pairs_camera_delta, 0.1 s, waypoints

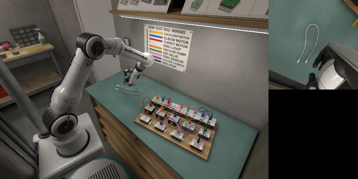R -81 -100 1104, -76 -8 64, 15 94 30, 9, tips 24 45 155, 25 89 157, 9 62 105, -14 57 94, -30 55 85. Base. Camera 731, -7 -80 -60

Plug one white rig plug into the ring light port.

position x=-34 y=-24 z=+25 rotation rx=+21.9 ry=-7.2 rz=-17.5 grip=-1 thumb thumb_x=+0 thumb_y=+0 thumb_z=+0 index index_x=+0 index_y=-1 index_z=+0 middle middle_x=+0 middle_y=+0 middle_z=+0 ring ring_x=+0 ring_y=+0 ring_z=+0 little little_x=+0 little_y=+0 little_z=+0 | base forward=+0 left=+0 turn_left=+0.0
